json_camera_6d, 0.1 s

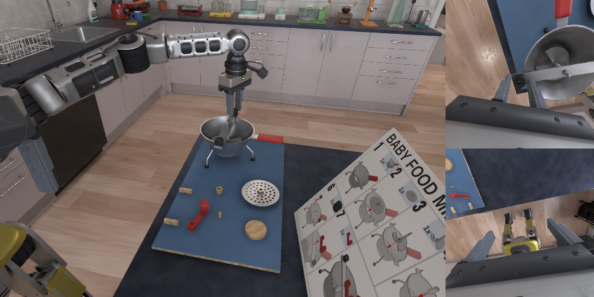R -217 73 270, -2 82 57, -18 55 -81, 110. L 37 -129 889, -2 82 57, -62 44 -65, 34. Base. Camera 1438, 2 -82 -57
{"right": {"position": [-0.217, 0.073, 0.270], "rotation": [0.983, 0.116, -0.142, -0.183, 0.554, -0.812], "gripper": 0.110}, "left": {"position": [0.037, -0.129, 0.889], "rotation": [0.786, 0.359, -0.503, -0.618, 0.437, -0.654], "gripper": 0.034}, "base": [0.000, 0.000, 0.000]}

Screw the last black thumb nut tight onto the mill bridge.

{"right": {"position": [-0.216, 0.074, 0.270], "rotation": [0.983, 0.116, -0.142, -0.183, 0.554, -0.812], "gripper": 0.110}, "left": {"position": [0.037, -0.128, 0.889], "rotation": [0.783, 0.362, -0.507, -0.622, 0.434, -0.651], "gripper": 0.001}, "base": [0.000, 0.000, 0.000]}
